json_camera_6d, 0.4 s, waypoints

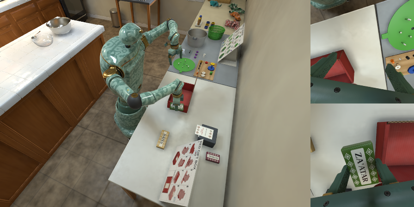R 159 18 1144, 10 63 77, 15 -77 62, 57. L 179 -372 1342, 17 66 73, 76 -56 32, 110. Base. Camera 1030, -1 -62 -78
{"right": {"position": [0.159, 0.018, 1.144], "rotation": [-0.983, -0.058, 0.171, 0.153, -0.773, 0.616], "gripper": 0.057}, "left": {"position": [0.179, -0.372, 1.342], "rotation": [-0.621, -0.502, 0.602, 0.764, -0.559, 0.322], "gripper": 0.110}, "base": [0.000, 0.000, 0.000]}

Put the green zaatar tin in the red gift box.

{"right": {"position": [0.200, -0.078, 1.222], "rotation": [-0.934, -0.205, 0.294, 0.345, -0.735, 0.583], "gripper": 0.046}, "left": {"position": [0.179, -0.372, 1.342], "rotation": [-0.621, -0.501, 0.603, 0.764, -0.558, 0.323], "gripper": 0.110}, "base": [0.000, 0.000, 0.000]}
